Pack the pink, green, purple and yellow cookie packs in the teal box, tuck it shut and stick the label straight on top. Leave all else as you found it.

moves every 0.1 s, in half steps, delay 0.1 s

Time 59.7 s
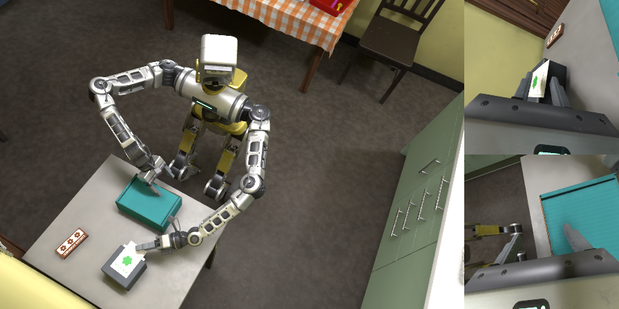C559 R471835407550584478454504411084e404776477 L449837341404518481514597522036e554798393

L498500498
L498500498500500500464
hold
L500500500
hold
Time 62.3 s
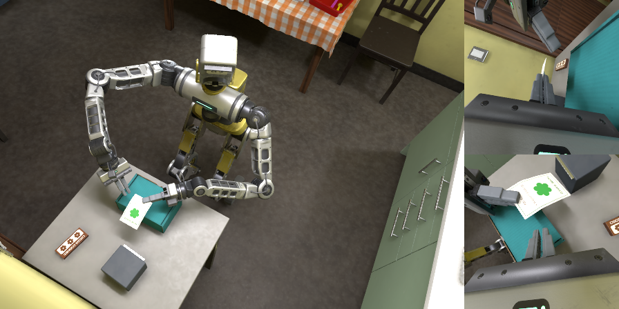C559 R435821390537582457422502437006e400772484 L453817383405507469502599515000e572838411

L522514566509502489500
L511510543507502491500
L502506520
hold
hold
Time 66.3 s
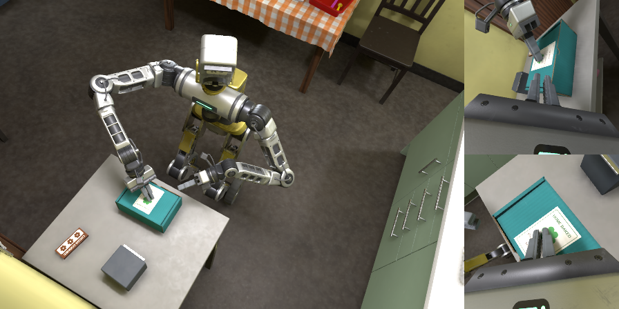C559 R457835391537582456423501437006e404773477 L485826400411535470520588543008e597841426

R500492504e501476510 L555480475527488489540
R503476508 L560474479529486492540
R511474523508500497500 L561468489528484497540
R519490540513500492500 L560466497524484499540
R516508530511500495500 L547474504518486500540
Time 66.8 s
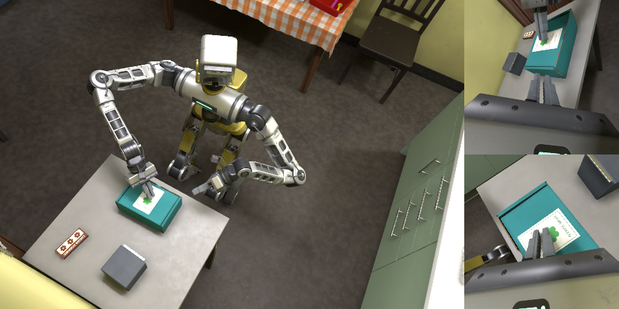C559 R458831393535581453423496437006e404768480 L501820394418549470520572566008e606829423

R507520511 L529484511510490499531
R500526502 L515492506
R500522500498500500500 L504498502
R500514500492500503500 L500500500500500500500
R500510500487500508500
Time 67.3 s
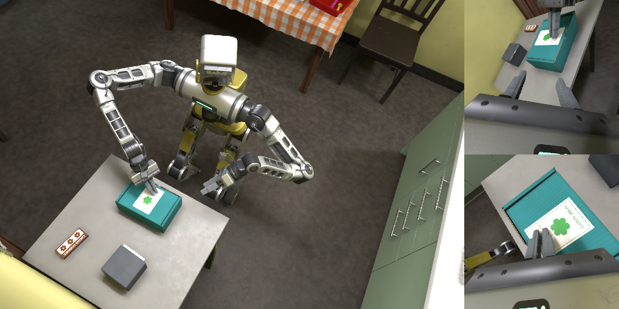C559 R460835397537582456422501437006e404769480 L508816396421553469515566574060e612824424

R500510500491500507500
hold
hold
R500498500
R498480502
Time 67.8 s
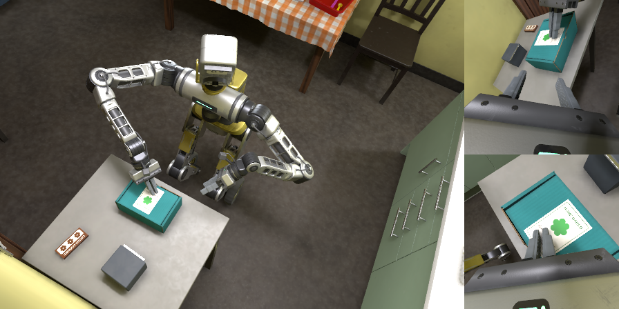C559 R460835397534580450423494437006e404767481 L508816396421553469515566574060e612824424

R493452509502502500500
R484432518502504498540
R472428534505508495540
R461432545507510495540e481474561
R452444556506512497521
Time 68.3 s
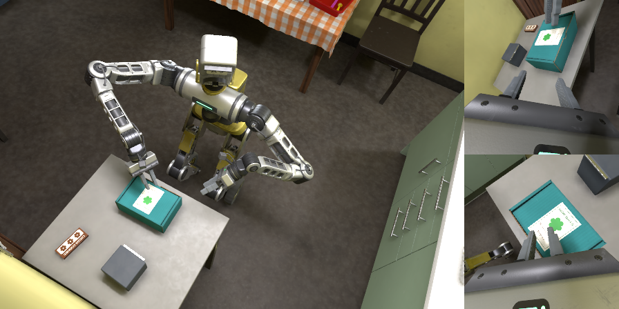C559 R456823401533581451420496440039e401763488 L508816395421553469515566574060e612824424

R447460563504514500500
R442468568502516500500
R442470568502516500500
R444472567500514500500
R447476563500512500500
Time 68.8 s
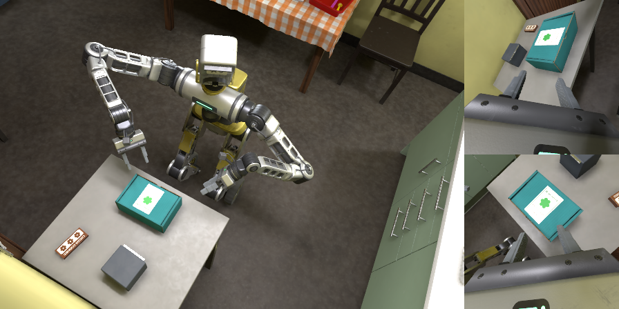C559 R442811418528582450413499451060e395762510 L508816396421553469515566574060e612824424

R459482547502510500500
R475488529502506500500e498506536
R489496511
R496498502
hold
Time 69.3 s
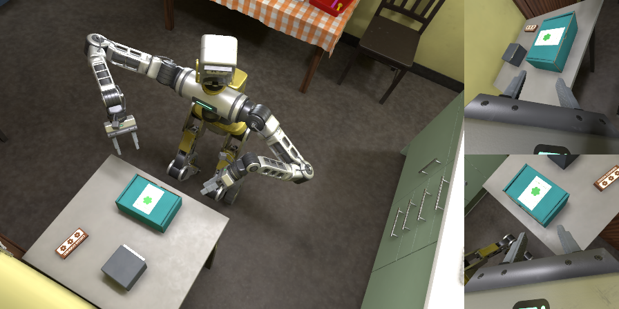C559 R433806429524582448410500457060e393765525 L508816396421553469515566574060e612824425

hold
hold
hold
hold
hold
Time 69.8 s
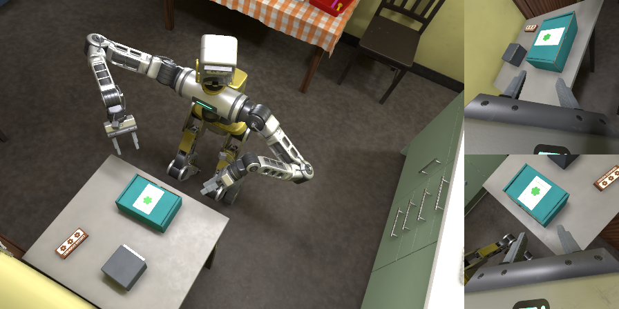C559 R433806429524582448410500457060e393765524 L508816396421553469515566574060e612824425

hold
hold
hold
hold
hold
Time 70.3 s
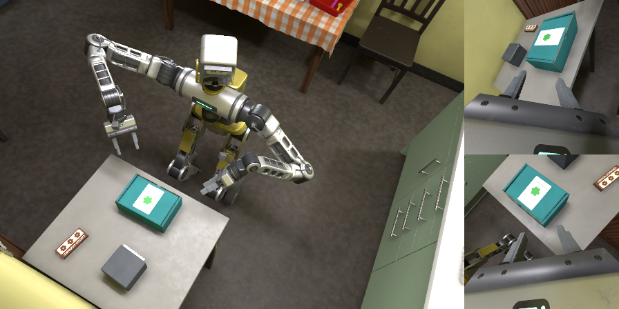C559 R433806429524582448410500457060e393765524 L508816396421553469515566574060e612824425

done
